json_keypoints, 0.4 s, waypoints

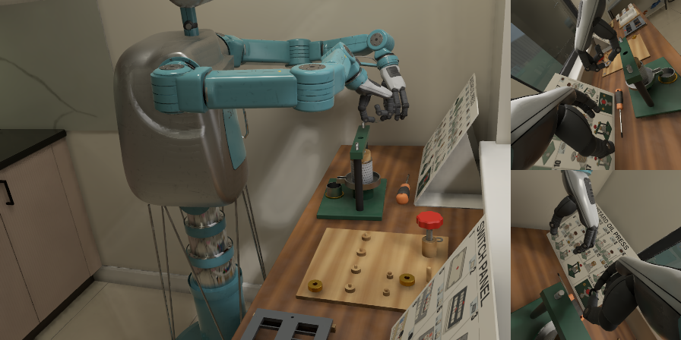R 526 55 219, 0 0 -100, 98 18 0, 6, tips 18 31 106, 18 61 108, 7 43 69. L 587 190 203, 0 0 -100, -33 94 0, 58, tips 15 -10 125, 24 -83 125, 7 -83 126. Base. Camera 380 -1303 680, -14 91 -39, 99 10 -12
{"right": {"points": [526.1, 54.8, 339.0, 513.8, 52.3, 218.9, 539.0, 56.9, 219.0], "thumb": [17.7, 31.3, 106.5], "index": [18.0, 60.5, 107.8], "middle": [6.6, 43.4, 68.5]}, "left": {"points": [587.1, 190.5, 322.5, 574.1, 227.1, 202.5, 599.9, 153.8, 202.6], "thumb": [15.4, -10.2, 124.6], "index": [23.8, -82.7, 125.2], "middle": [6.6, -82.9, 125.6]}, "base": [0.0, 0.0, 0.000]}

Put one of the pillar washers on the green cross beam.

{"right": {"points": [491.0, 94.5, 336.0, 480.3, 91.8, 215.9, 502.7, 97.0, 216.0], "thumb": [17.5, 32.6, 105.4], "index": [17.9, 57.9, 107.2], "middle": [6.6, 43.4, 69.3]}, "left": {"points": [586.7, 190.5, 322.6, 573.6, 227.2, 202.6, 599.5, 153.5, 202.6], "thumb": [15.2, -9.9, 124.6], "index": [23.7, -82.3, 125.2], "middle": [6.5, -83.1, 125.7]}, "base": [-0.2, -0.2, 0.000]}
